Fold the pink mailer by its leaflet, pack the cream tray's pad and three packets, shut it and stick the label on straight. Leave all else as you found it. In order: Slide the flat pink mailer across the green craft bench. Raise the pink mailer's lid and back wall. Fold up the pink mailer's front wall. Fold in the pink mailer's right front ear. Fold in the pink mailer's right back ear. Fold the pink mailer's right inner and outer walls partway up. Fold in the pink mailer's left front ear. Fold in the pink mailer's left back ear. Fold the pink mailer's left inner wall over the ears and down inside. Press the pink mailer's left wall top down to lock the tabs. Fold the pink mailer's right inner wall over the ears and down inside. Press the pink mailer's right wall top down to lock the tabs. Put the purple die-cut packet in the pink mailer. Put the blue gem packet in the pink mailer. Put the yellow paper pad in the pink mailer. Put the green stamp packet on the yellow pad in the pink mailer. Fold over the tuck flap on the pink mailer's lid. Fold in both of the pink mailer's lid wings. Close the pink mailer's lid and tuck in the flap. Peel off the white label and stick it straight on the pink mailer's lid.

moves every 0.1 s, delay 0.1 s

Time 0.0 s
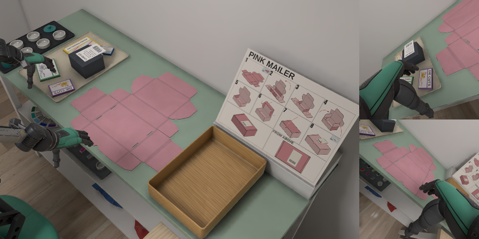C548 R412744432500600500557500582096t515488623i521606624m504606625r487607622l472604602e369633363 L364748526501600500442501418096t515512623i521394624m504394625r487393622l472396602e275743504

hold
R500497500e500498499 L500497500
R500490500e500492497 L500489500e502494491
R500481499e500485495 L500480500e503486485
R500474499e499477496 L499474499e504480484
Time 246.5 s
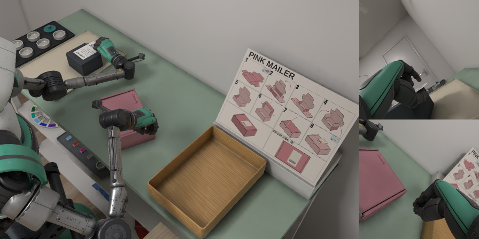C548 R469748460508599510563487576000t514539624i521548625m504550624r488551622l473553610e454738358 L409764597438547562534588467016t515475624i515432625m506457574r490460566l478461560e377747513

Lt500497500i500502500
Lt500495500i500504500
hold
Ri501502500 Lt500496500i500504500
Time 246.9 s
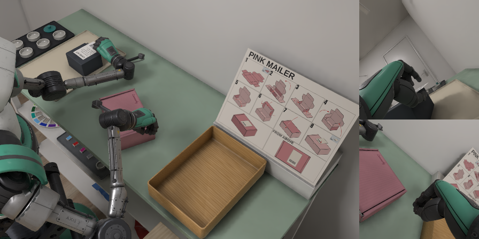C548 R469748460508599510563487576000t514539624i521548625m504550624r488551622l473553610e454738358 L409764597438547562534588467013t515473624i516433625m506457574r490460566l478461560e377747513

Lt500496500i500504500
Rt500503499 Li500504500
Lt500496500i500504500
Ri500502500 Lt500496500i500504500
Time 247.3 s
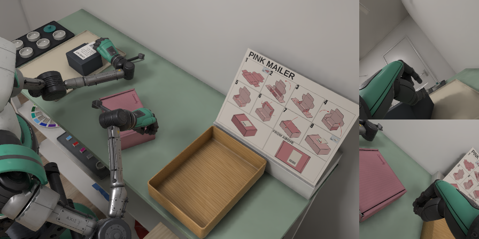C548 R469748460508599510563487576000t514539624i522548625m504550624r488551622l473553610e454738358 L409764597438547562534588467005t515468624i516438625m506457574r490460566l478461560e377747513

Lt500496500i500504500
Lt500496500i501505500
Lt500496500i501505500
Lt500496500i501505500
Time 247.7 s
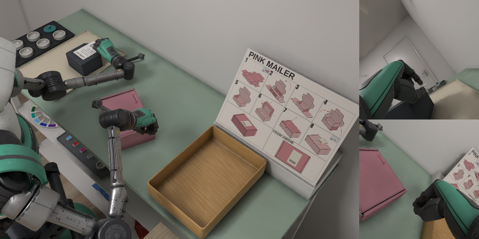C548 R469748460508599510563487576000t514539624i521548625m504550624r488551622l473553610e454738358 L409764597438547562534588467000t515464624i516443625m506457574r490460566l478461560e377747513

Lt499496500i500505500
Lt499496500
Rt501504499 Lt500498499i500503499
Lt501493497i502508496m500500498r500500498l501500498
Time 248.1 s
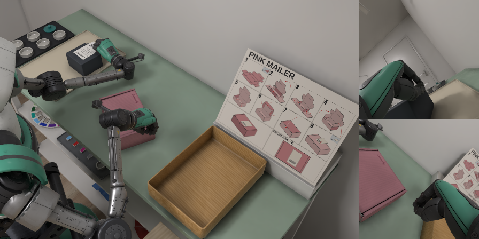C548 R469748460508599510563487576000t514539624i521548625m504550624r488551622l473553610e454738358 L409764597438547562534588467000t515460625i516446626m506457574r490460566l478461560e377747513

Lt501487495i502513494m500500497r500500497
Lt501486494i502513494m500500497l501500497
Lt501487495m500500497r500500497l501500497
Lm500500497r500500497
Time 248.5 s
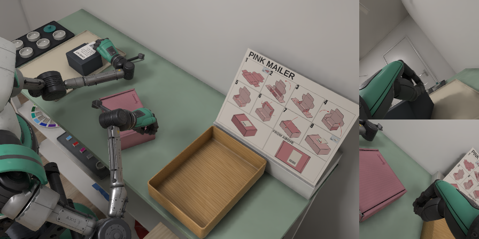C548 R469748460508599510563487576000t514539624i521548625m504550624r488551622l473553610e454738358 L408764597438547562534588467000t515459624i517448625m506457571r490460564l479461557e377747513

Lt501489496m500500497r500500497l501500497
Lm500500497r500500497
Lm500500497l500500498
L500498499m500500497r500499497l500500498
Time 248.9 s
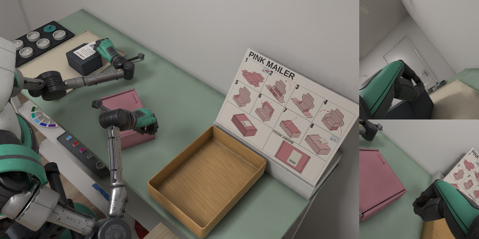C548 R469748460508599510563487576000t514539624i521548625m504550624r488551622l473553610e454738358 L408764597438547562534588467000t515458624i517448625m506456567r490460560l480461554e377747513

L498490497
L496480495m500500497l500499499e488508499
L493473492e486512495
L492470490500500500500m500499498r499499499l500499499e487513490
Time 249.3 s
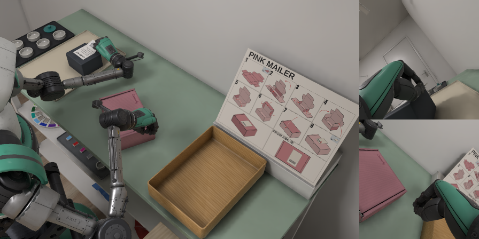C548 R469749461508599510563487576000t514539624i521548625m504550624r488551622l473553610e454739358 L408759596438547562534588467000t516458624i517448625m506456564r490459558l479460552e373750512

L493468489499503500500e487514488
L497469489498506500500e489515484
L505475488496513499500r500499499l500499499e487517481
L514482487495521498500e482517483
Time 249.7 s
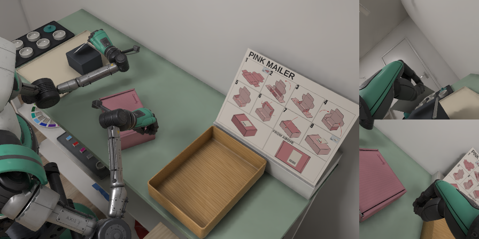C548 R469748460508599510563487576000t514539624i521548625m504550624r488551622l473553610e454738358 L406747592442549565532587462000t516458624i517448625m506455563r490459557l479460552e368756506

L521488486493527498500
Rt501503499 L524492486492530498500
L526494487492531497500
L526495488492532496500
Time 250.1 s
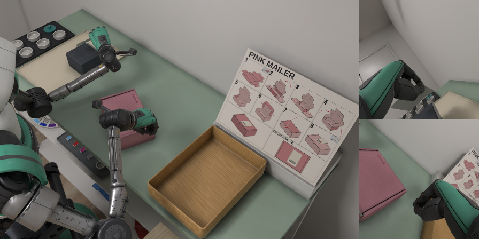C548 R469748460508599510563487576000t514539624i521548625m504550624r488551622l473553610e454738358 L414743587467557575519582446000t516458624i517448625m506455563r490458556l478459551e360761502

L526495486492532497500
L525495484492532498500e471501502
L523497479494533499500e466499505
L520499475495533499500e461497506
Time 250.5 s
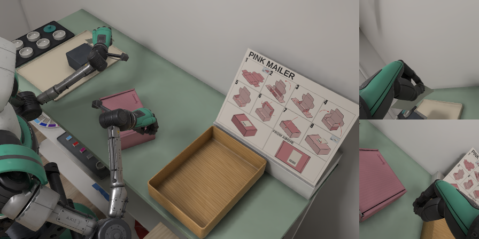C548 R469748460508599510563487576000t514539624i521548625m504550624r488551622l473553610e454738358 L426741581503566575495575434000t516458624i517448625m506455563r490458556l478459551e350763500

L518502472497533500500e459494507
L518501470498533500500e458488512
L518502469498534501500
L518502469498534501500
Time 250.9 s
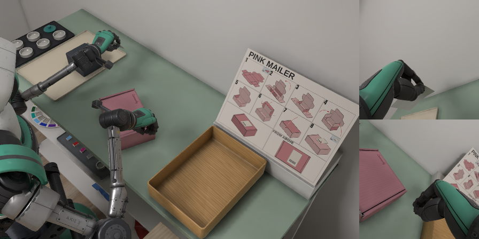C548 R469748460508599510563487576000t514539624i521548625m504550624r488551622l473553610e454739358 L436741570535569563465572440000t516458624i517448625m506455563r490458556l478459551e334760503

L518502469498534501500
L517503470498533500500
L513504469498533499500
R500500502500498500500 L508505468498533497500
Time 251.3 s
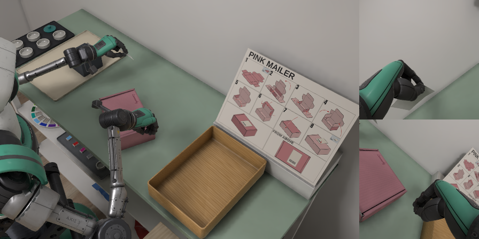C548 R469748460508599510563487576000t514539624i521548625m504550624r488551622l473553610e454739358 L445742554561571536438571465000t516458624i517448625m506455563r490458556l478459551e317744517

R498501512498489500500 L502506466498533496500
R497501524496480501500 L498507466499533494500
R497501531496474502500 L497508465499533493500e499437530
R497502532496473502500 L497508465498532493500e512449526
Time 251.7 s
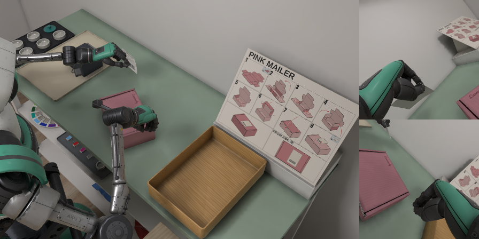C548 R468749467506600508548490587000t514539624i521548625m504550624r488551622l473553610e456737364 L446744538575566504434575495000t515458624i517448625m506455563r490458556l478459551e311720529

R497502530497475501500 L497508466498530494500e520464521
R497501527497478501500 L497507470499528494500e521485514
R497501527497478501500 L496506471499528494500e520506507
R497501529496475502500 L494508467498530495500e520523502
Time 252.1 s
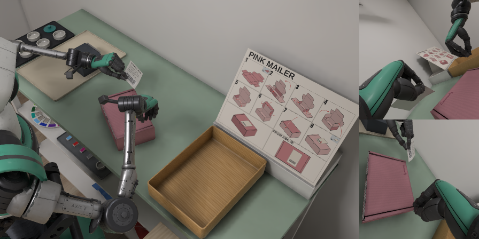C548 R466750478502600503516496599000t514539624i521548625m504550624r488551622l473553610e458733376 L445747522576559471445581520000t515458624i517448625m506455563r490458556l478459551e319713535

R497501525497479501500t501504499 L492510463497532495500e523531499
R498500513499489501500 L490512461496533496500
L490512460496533496500
Ri500501500 L490512458495533496500
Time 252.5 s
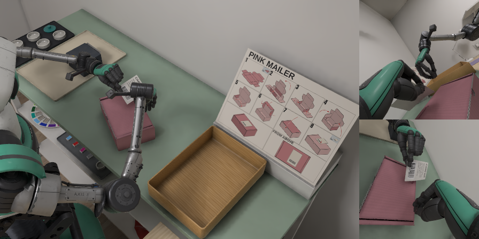C548 R465750487500600500492500600000t514539624i521549625m504550624r488551622l473553610e458730384 L441750506559552438464586537000t515458624i517448625m506455563r490458556l478459551e329726534

L492509467496526497500
L496505484498514499500
L499502497
hold
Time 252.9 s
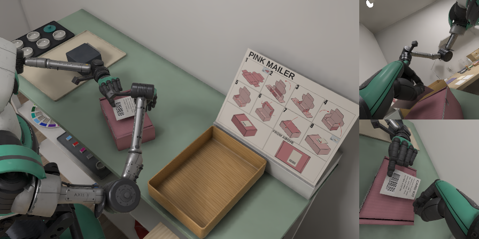C548 R465750486500600500492500600000t514539624i521548625m504550624r488551622l473553610e458730384 L438753494541546421479589541000t515458624i517448625m506455563r490458556l478459551e337733532

hold
hold
Rt501503499i500502500
R501500499
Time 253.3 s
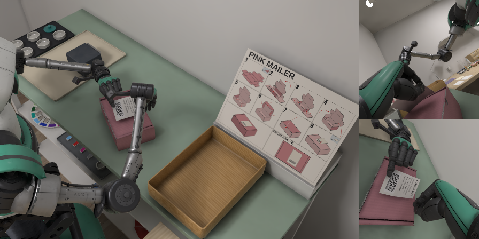C548 R465750486500600500493500600000t514539624i521548625m504550624r488551622l473553610e458730383 L437753494540547421479588541000t515458624i517448625m506455563r490458556l478459551e337733532

hold
hold
hold
L500503497500502500500
L501506494500504500500
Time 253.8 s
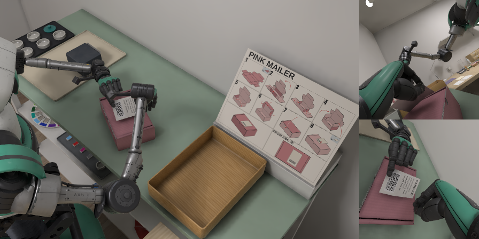C548 R465750486500600500493500600000t514539624i521548625m504550624r488551622l473553610e458731383 L437753494540547421479588542000t515458624i517448625m506455563r490458556l478459551e337733532

L501510495
L500512499
L498513502
L498512503
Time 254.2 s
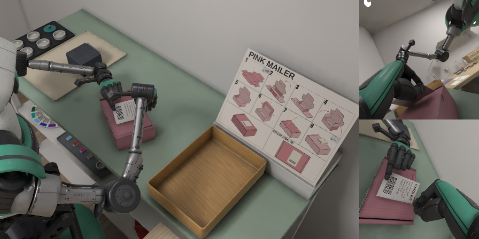C548 R465750486500600500493500600000t514539624i521548625m504550624r488551622l473553610e458731383 L438758493538547420480589542000t515458624i517448625m506455563r490458556l478459551e339736531

L499508502
hold
hold
hold
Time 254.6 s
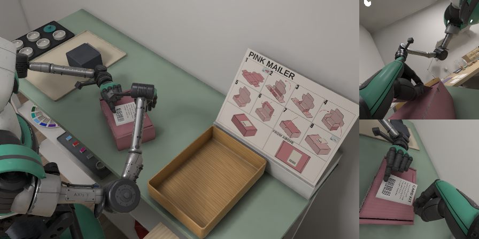C548 R465750486500600500493500600000t514539624i521548625m504550624r488551622l473553610e458731383 L437760494538547420480588542000t515458624i517448625m506455563r490458556l478459551e340736530

R491507507499491499500 L499503500500499500500
R482514513498482499500 L498506500500497500500
R477517518497478500500
R478516517498479500500 L499502500
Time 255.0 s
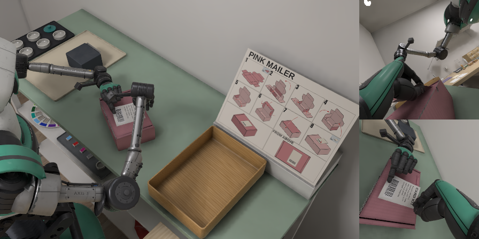C548 R461754489501600498477502597000t514539624i521548625m504550624r488551622l473553610e457731389 L437762493540547421479588542000t515458624i517448625m506455563r490458556l478459551e338737530

R484516515499486500500
R490516512
R495515508
R497514504i501502500
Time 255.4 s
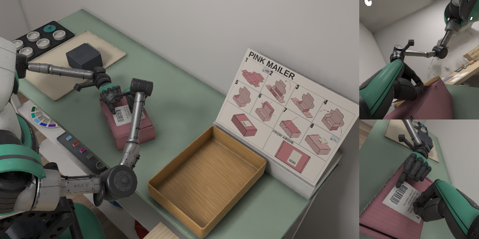C548 R455760495501600497461504592000t514539624i521548625m504550624r488551622l473553610e455731394 L437762494540547421479588542000t515458624i517448625m506455563r490458556l478459551e338737530

R499513502
R500512500
R500512499t501507498i500498499m500496500r500496500l500495500
Rt501508498
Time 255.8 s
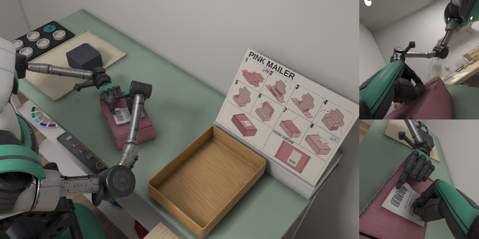C548 R454763496501600498461503592000t514538624i521547624m504549624r488551622l473553610e454732395 L437762493540547421479588542000t516459624i517448625m506455563r490458556l478459551e338737530

hold
Ri499498499
Rt502509498
Rt502508498
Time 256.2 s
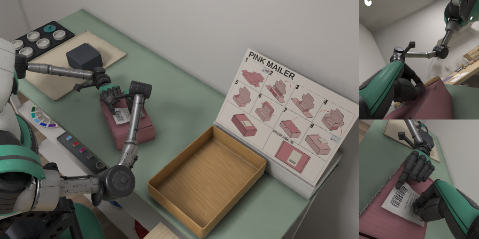C548 R454763496501600498462503592000t513538624i521546624m504546624r488547622l473549610e454732395 L437762493540547421479588542000t516459624i517448625m506455563r490458556l478459551e338737530

Rt502509498 L501499501t501491497i502509497r500499500
Ri500498499 L501497501t500497499i500503499
L502496500t500501500i500499500r500501500
L502495498t500501500i500499500r500501500
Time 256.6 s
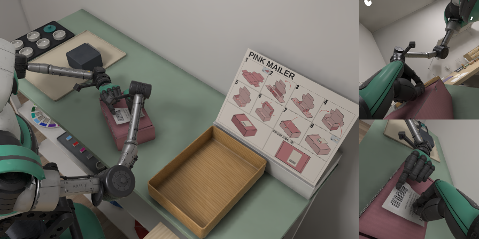C548 R454763496502600497461503592000t513538624i521546624m504546624r488547622l473548610e454732395 L437762493540547421479588542000t516459624i517448625m506455563r490457556l478459551e338737530

L502494498t500502500i500498500
Rt502509498 L502494498t501502500i500497500
L501495499t501505500i499494500m500500502r500500501l500501501
L496496497t501505499i499494500r500502503l500501503
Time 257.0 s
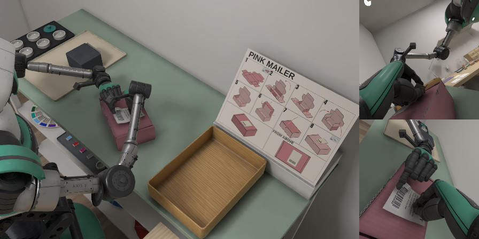C548 R454763496502600497461503592000t513538624i521545624m504546625r488547622l473548610e454732395 L437759492540547421479588542000t515463624i517446625m506455563r490458556l478459551e338736531

L489496495t501505499i499495500m500501507r500501506
L485495495501500501500m500501504l501501506
L483492496502500501500t507498500m500503505r500500503
L481485501505500503500t511494500i500499501m500501504r500500502
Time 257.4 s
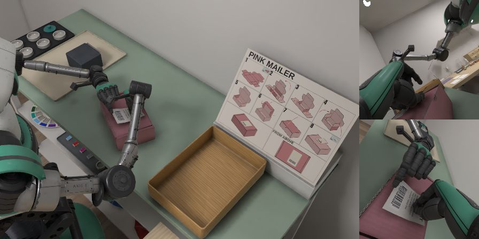C548 R454763496501600497461503592000t514539624i521546624m504546625r488547622l473548610e454732395 L434757490540548422478588543011t507474624i516440625m506456569r490459562l478461556e333732532

L480477507509500505500t513497500i500495501r500500502l500500502
L480467514514498508500t516501499i500490500r500500502l500500502
Rt499502500i499499500m500504501r500504500l500504500 L480460520517495511500t517506499i499485500m500499502r500500502
L481453525520491513500t518509498i499482500r500500502
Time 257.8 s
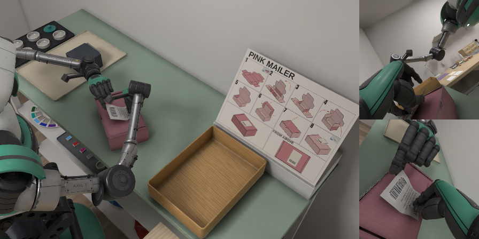C548 R453763497500600498461502592000t516543623i522549625m504546624r488547622l473548610e453732396 L428751493538559429473581553020t506481625i516435626m506457572r490460564l479461559e327720536

Ri499498499 L485456527521489513500t501512500i500486500m500499502
Rt501503499m500501500 L493471518514493508500t494509501
Rt501503499 L499489508505497504500t493503501
Rt501503498i499496498m500499499 Li500499500
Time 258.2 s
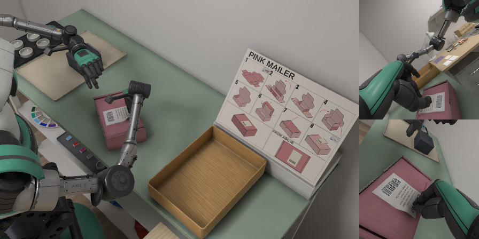C548 R453763496501600499461502592000t515544623i522551626m504549625r488551622l473552610e453733395 L420735502534581452454559567039t518491624i515417626m506456574r490460566l479461559e318685536

Rt501505498i499495498
Rt502508497i499494497m500498499 Lt499500500
Rt502514495i499492497m501497499
L503501501
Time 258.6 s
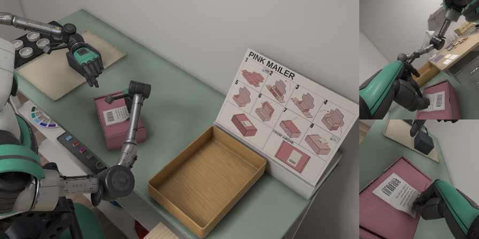C548 R453763497501600498461502592000t514544623i522550625m504549624r488551622l473552610e453733395 L420735503534581452454559566039t515491624i515416626m506456574r490460566l479461559e318685536

Rt502513495 L504501501
Rt502510496i498493497m500499499
hold
Rt502512495i498492497m500498499 L502501501
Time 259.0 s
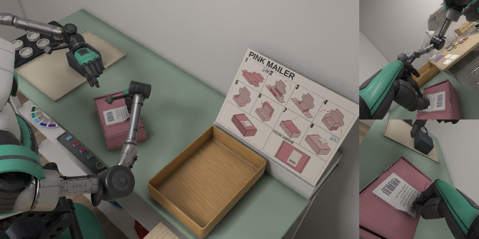C548 R453763497501600498461502592000t515544623i522550625m504548624r488551622l473552610e453733395 L421735503534581452454559566039t515491624i515416626m506456574r490460566l479461559e318686536

Rt503518492i499489495m500496498
R505510497t504522490i499487494m500495498 L502501501500500500500
R505505497t503519491i498488494m500496498 L502500501
R503498497t502515494i497491496m501498499
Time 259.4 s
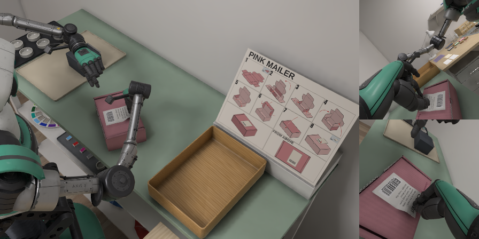C548 R454763496501600498461502592000t515545623i523548625m504548624r488551622l473552610e454732395 L421735503534581452454559566039t515491624i515416626m506456574r490460566l479461559e318686536

R503492498t503512495i497493497m501498499
R494489498500501500500t505523489i499484493m501495497
R475492495501503500500
R460497490501504500500t504522489
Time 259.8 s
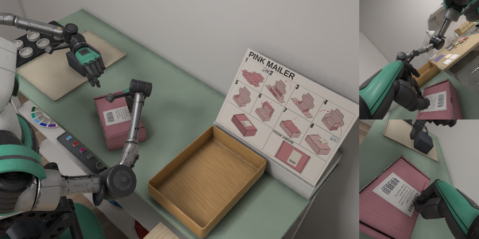C548 R454760496501600497462503592000t514546623i521552626m504549625r488551622l473552610e454732395 L422735503534581452454559566039t515491624i515416626m506456574r490460566l479461559e319686536

R453499488502504501500
R459501490502503501500t505518491i501484493m501495497
R472507493501503501500t505519490
R484512496t503511495i500489496m500497499
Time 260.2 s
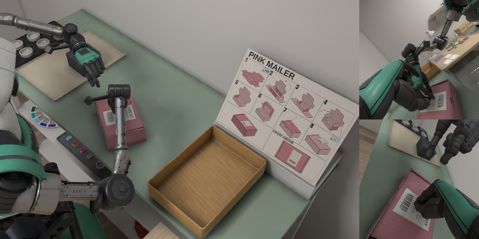C548 R437760492501600500467500594000t513547622i520552626m504549624r488551622l473552610e453737390 L422735503534581452454559566039t515491624i515416626m506456574r490460566l479461559e318686536

R493515498t500501498i497497499m499500500e498504496
R498514499t500495501i497500500m499501501
R501509500t500496500i499499500
R502505499
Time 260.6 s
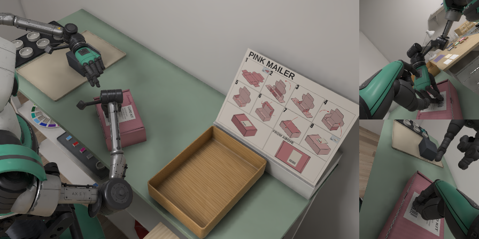C548 R432763491500600501468499595000t514544622i522550625m503549624r488551622l473552610e452739388 L421735503534581452454559566039t515491624i515416626m506456574r490460566l479461559e318686536

R502494499i500501500
R511484497499503500500
R532475492500511500500
R550475486500519500500
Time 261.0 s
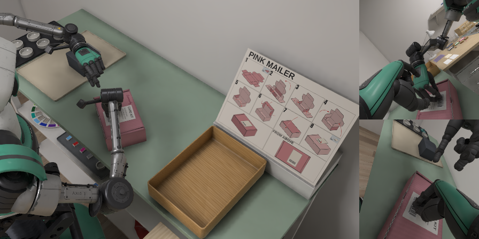C548 R435760490500600500471500596000t513542622i522549625m503550625r488551622l473552610e454737387 L422735503534581452454559566039t515491624i515416626m506456574r490460566l479461559e318686536

R559475484500522499500
R551480486500519500500i501502501
R529488492500511500500
Rt501500500m500499500
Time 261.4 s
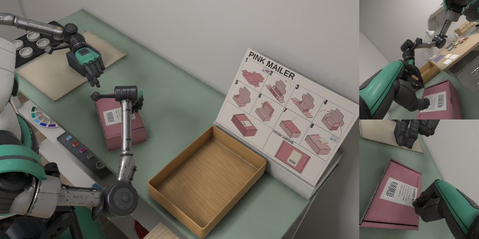C548 R455751485500600500496500600000t513542622i522549625m503550625r488551622l473552610e457734382 L422735503534581452454559566039t515491624i515416626m506456574r490460566l479461559e318686536

hold
R499500500
R500500500t501501500m501499499
R500499499m500499499 L499500501t500502500i499498500
